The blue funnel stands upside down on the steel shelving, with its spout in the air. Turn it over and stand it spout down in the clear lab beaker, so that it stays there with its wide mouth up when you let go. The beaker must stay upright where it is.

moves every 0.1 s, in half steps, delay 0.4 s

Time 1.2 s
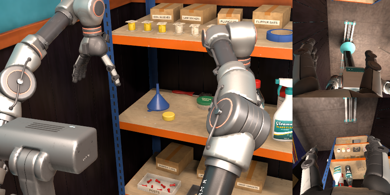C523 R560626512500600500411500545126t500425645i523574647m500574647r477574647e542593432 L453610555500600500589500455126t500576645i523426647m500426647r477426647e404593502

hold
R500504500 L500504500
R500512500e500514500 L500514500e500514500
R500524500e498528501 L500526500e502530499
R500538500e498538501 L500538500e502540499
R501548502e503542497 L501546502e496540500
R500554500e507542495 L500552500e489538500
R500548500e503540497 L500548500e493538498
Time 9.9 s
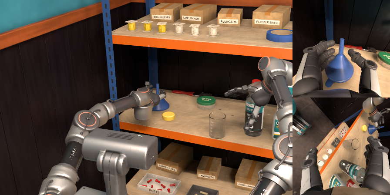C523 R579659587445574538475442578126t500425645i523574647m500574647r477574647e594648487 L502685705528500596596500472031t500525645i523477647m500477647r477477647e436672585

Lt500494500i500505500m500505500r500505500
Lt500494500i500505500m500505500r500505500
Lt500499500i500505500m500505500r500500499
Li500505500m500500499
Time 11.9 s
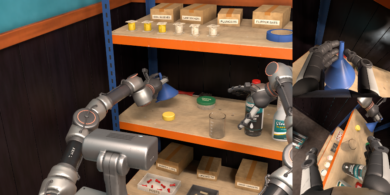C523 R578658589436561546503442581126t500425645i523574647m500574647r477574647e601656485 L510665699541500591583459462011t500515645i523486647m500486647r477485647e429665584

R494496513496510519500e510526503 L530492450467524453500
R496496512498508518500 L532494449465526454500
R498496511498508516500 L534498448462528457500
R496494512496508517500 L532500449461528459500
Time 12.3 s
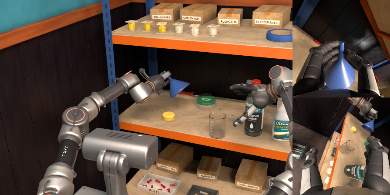C523 R577656592431553550519446582126t500425645i523574647m500574647r477574647e603659486 L517660688556501583553423464011t500515645i523486647m500486647r477485647e422666585

R494494513496508517500 L531500447459526460500
R495494515498506518500e505522507 L531504447458528463500t500490496r500508497
R496496512498506518500e507524506 L531506447457528465500
R497496514496506519500 L532508449454528469500
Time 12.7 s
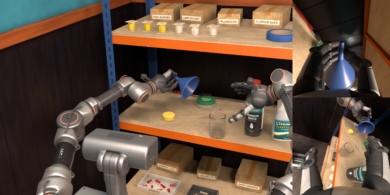C523 R576655595428544553532453582126t500425645i523574647m500574647r477574647e604663487 L525658675573501569514402486011t500515645i523486647m500486647r477485647e417673587

R494494513496506517500 L532508449452530471500
R492494514496506517500e501516508 L532510449451530474500
R493496516496506519500e504524509 L530512450450530476500
R494496517496506519500e501520508 L530512450449530479500
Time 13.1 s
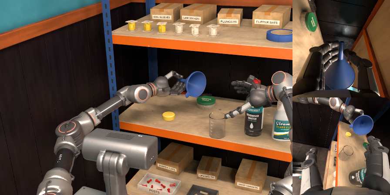C523 R575654598425536556541459581126t500425645i523574647m500574647r477574647e605666488 L531659665584501555491402515011t500515645i523486647m500486647r477485647e417685590

R494494517496506519500e500516504 L530512450450532481500
R491494516496506519500e501520513 L526512451449532485500
R490494519495506521500e501524513 L525516454447532490500
R489494521496506523500 L527518453446532493500
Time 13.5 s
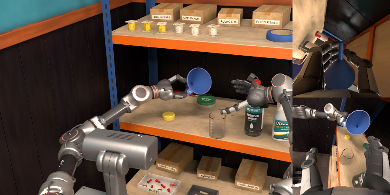C523 R574653601424528558549467581126t500425645i523574647m500574647r477574647e605670490 L538661654594501535481418553011t500515645i523486647m500486647r477485646e421694590

R491494521496504523500 L525520454447532497500
R489494521496504523500e495522515 L519520456449532500500
R488492524496506523500e495526519 L516522459451532502500
R487494522496504523500 L512522465458526503500
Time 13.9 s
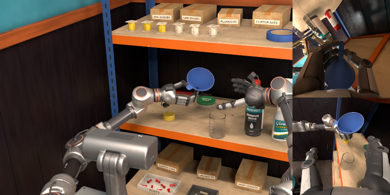C523 R572651605423519561557478579126t500425645i523574647m500574647r477574647e605674493 L544664642599501511491448585011t500515645i523486647m500486647r477486646e427699590

R488494520497502520500 L509518473467522504500
R493496516498502516500 L502514482476516505500
R494496511498502511500 L499510487484510504500
R496498506 L500504494
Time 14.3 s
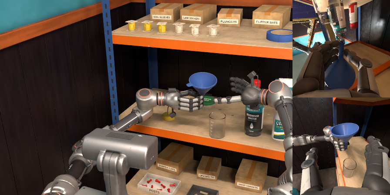C523 R569649610423507563562491578126t500425645i523574647m500574647r477574647e603679496 L548668632599500487513483598011t500515645i523486647m500486647r477486646e433701589

L501500497498502501500t500491497i500507497r500508497
hold
L500500500
hold
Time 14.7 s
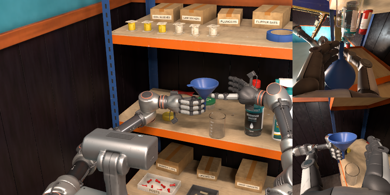C523 R567648614423500564564500577126t500425645i523574647m500574647r477574647e602680498 L549671628597500477523500597011t500515645i523486647m500486647r477486646e435701589

hold
R488498513498500501500
R477496528
R461496539498500501500
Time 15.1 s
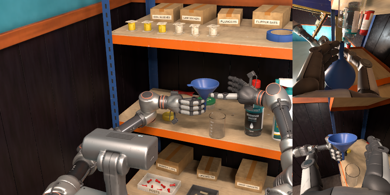C523 R568648614423500564564500577126t500425645i523574647m500574647r477574647e603680498 L549671628597500476524500597011t500515645i523487646m500486646r477486646e436701589

R453496544498500501500
R454498541498500501500
R460500535
R471500524
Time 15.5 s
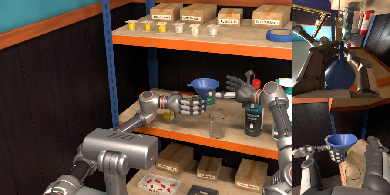C523 R564648618423500564564501577126t500425645i523574647m500574647r477574647e598679503 L549671628597500476524500597011t500515645i523487646m500486646r477486646e436701589

R482500515
R492500507
hold
hold
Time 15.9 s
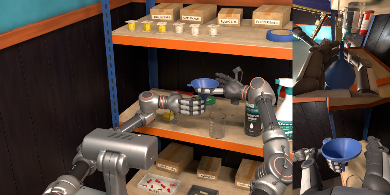C523 R555648626423501564564502577126t500425645i523574647m500574647r477574647e589677510 L549671628597500476524500597011t500515645i523487646m500486646r477486646e436701589

hold
R500500500t500505500i500495500m500495500r500495500
Rt500511500i500489500m500489500r500489500 Li500505498m500504499r500508497
Rt500511500i500489500m500489500r500489500
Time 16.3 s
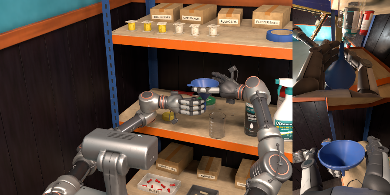C523 R553647627423501564564502577126t500425645i523574647m500574647r477574647e588677511 L549671628597500476524500597011t500515645i523487646m500486646r477486646e436701589

Rt500510499i500489499m500489499r500489499
Rt500507499i500496499m500496499r500496499
Rt500495500i500496500m500502500r500496500
Rt500499501i500501500m500498501r500501500
Rt500503502i500499501m500495502r500499501
Rt500511502i500495501m500490501r500495501
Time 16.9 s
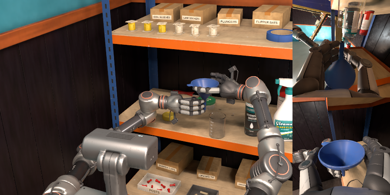C523 R553647627423501564564502577110t500435645i523560647m500563646r477560647e588677511 L549671628597500476524500597011t500515645i523487646m500486647r477486646e436701589

hold
Rt500509501
Rt500509501i500497500m500490501r500497500
hold
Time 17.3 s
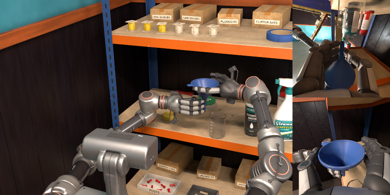C523 R553647627423501564564502577111t500434646i523559647m500563647r477559647e588677511 L549671628597500476524500597012t500515645i523487646m500486647r477486646e436701589

Rt500509501i500498500m500488502r500498500
Ri500498500r500498500
L500500500
hold
Rt500505501i500501500m500491502r500501500 Lt500495498i500503499m500502499r500504498
Rt500503500i500502500m500492501r500502500 L498500501t500501500i500500501m500500501r500500501
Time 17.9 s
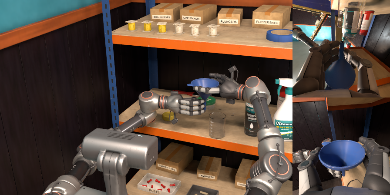C523 R553647627423501564564502577107t500438646i523552647m500562646r477552647e588677511 L549671628597500476524500597011t500516645i523487646m500486647r477487646e436701589

Rt500502500i500503500m500493501 Li500499500m500499500r500499500
Rt500502500r500503500 L498500501t500501500i500498500m500498500r500498500
Rt500502500m500494501 L492500501t500502499i500497499m500497499r500498499
Rt500504501m500493501 L481500505t500503500i500497500m500497500r500497500
R502500499500502500500t500507501i500499499m500492501r500499499 L463500510t500508500i500491500m500492500r500492500
R504500500500504500500t500510502i500498500m500491501r500497500 L442498516t500513500i500487500m500487500r500486500
R520500501500514500500i500497500e527496477 L434496519i500488500r500489500
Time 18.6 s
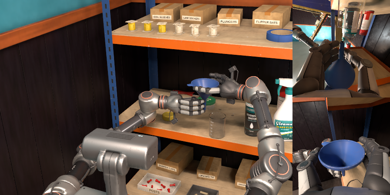C523 R553647627423501564564502577108t500436645i523554647m500561646r477554647e588677511 L549671629597500476524500597015t500517646i523486647m500485647r477485646e435701589

R541504501501530497500t500511501i500497500m500489501r500497500 L441496520500498500500
R553506499501536497500t500507501i500499500m500490501 L463496514r500497500
R548508497502534499500t500505501r500500499 L482498509500498500500
R534508500502526499500t500504501i500501500m500491502r500501500 L494498507
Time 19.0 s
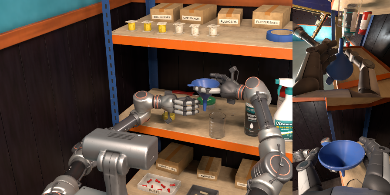C523 R554648628425501566566502575107t500436645i523553647m500561646r477553647e591677508 L539671631597500477523500597032t500525645i523476646m500476647r477476646e426702590

R522508500501516497500t500503501i500502500r500502500 L498500505
R513504499499508498500t500503500m500492501 L499500503
R506500500500504500500
Rm500493501
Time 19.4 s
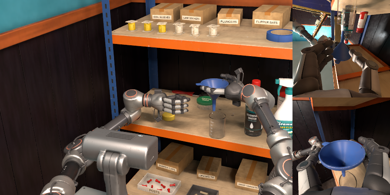C523 R565649628443501582582500557107t500437645i523551647m500562646r477551647e601674498 L532670634598500478522500598042t500531645i523471646m500471647r477471646e422702590

Rr500501500
hold
Rt500504501
Ri500501500
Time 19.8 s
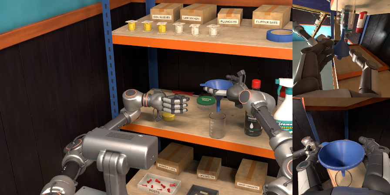C523 R567650628448501586586500552108t500435644i523553647m500561646r477553647e602673496 L531670635598500478522500598043t500531645i523471646m500471647r477471646e422702590

R500510500
R498528501m500494501
R501550502
R501568502498500501500e513526491
R500574500
R499566498
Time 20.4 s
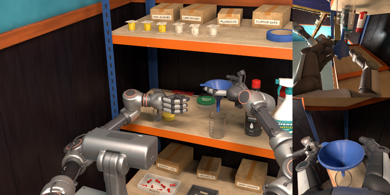C523 R567651628448501586586500552108t500435644i523554647m500561646r477554647e603674496 L531670635598500478522500598043t500531645i523471646m500471647r477471646e422702590

R500556500
R500544500
R498534501
R500522500
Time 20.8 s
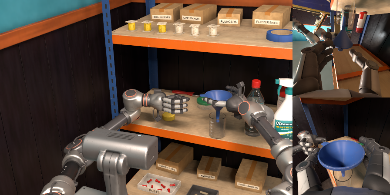C523 R567666628448501586586500552108t500435644i523554647m500561646r477554647e606681494 L531670635598500478522500598043t500531645i523471646m500471647r477471646e422702590

R500512500
hold
hold
hold
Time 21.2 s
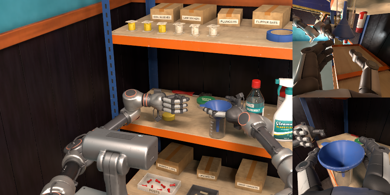C523 R567675628448501586586500552108t500435644i523554647m500561646r477554647e607686494 L531670635598500478522500598043t500531645i523471646m500471647r477471646e422702590

R502502499t500502501m500497501
R501502497t500501500m500500501
Rt500499500i500501500m500501500r500501500
Rt500498500i500502500m500501500r500502500
R502500499t500497500i500503500m500502500r500503500
Rt500497500i500504500m500503500r500504500
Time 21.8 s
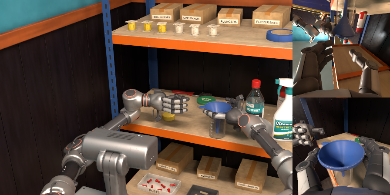C523 R567675628448501586586500552109t500434644i523554647m500561646r477554647e607686494 L531670635598500478522500598043t500531645i523471646m500471647r477471646e422702590

R505500492t500494500i500511500m500507500r500512500
R509500484t500492501i500512501m500508501r500517500
R516498470t500493500i500515499m500507500r500512500
R523498455t500496500m500505500r500508499
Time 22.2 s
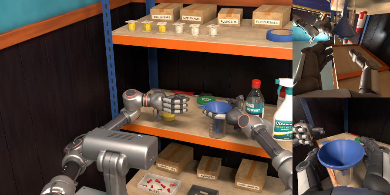C523 R567676628448501586586500552114t500432644i523556647m500564646r477556647e607686494 L531670635598500478522500598043t500531645i523471646m500471647r477471646e422702590

R529496435t500499500m500502500
R530494422e540490425
R525492415e537484417
R517492416
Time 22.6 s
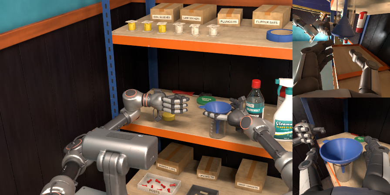C523 R570676623448501586586500552126t500424645i523570647m500572646r477571647e611686487 L531670635598500478522500598043t500531645i523471646m500471647r477471646e422702590

R510492419t500501500
R503494426
R499492442
R496494463
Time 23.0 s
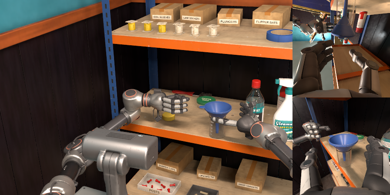C523 R576674606449501586586500551126t500424645i523573647m500574646r477573647e619683469 L531670635598500478522500598043t500531645i523471646m500471647r477471646e422702590

R495498482
hold
hold
hold
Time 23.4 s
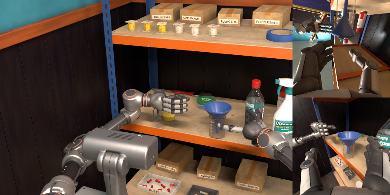C523 R576673591449501586586500551126t500425645i523573647m500574646r477573647e622680457 L531670634598500478522500598043t500531645i523471646m500471647r477471646e422702590

hold
hold
hold
hold
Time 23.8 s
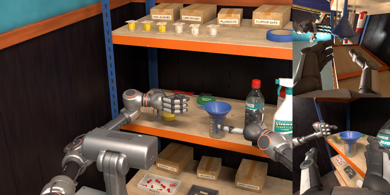C523 R576673590448501586586500552126t500425645i523573647m500574646r477573647e623680456 L531670635598500478522500598043t500531645i523471646m500471647r477471646e422702590

hold
hold
hold
hold
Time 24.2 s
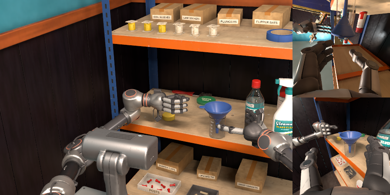C523 R576673590448501586586500552126t500425645i523573647m500574646r477573647e623680456 L531670635598500478522500598043t500531645i523471646m500471647r477471646e422702590

hold
hold
hold
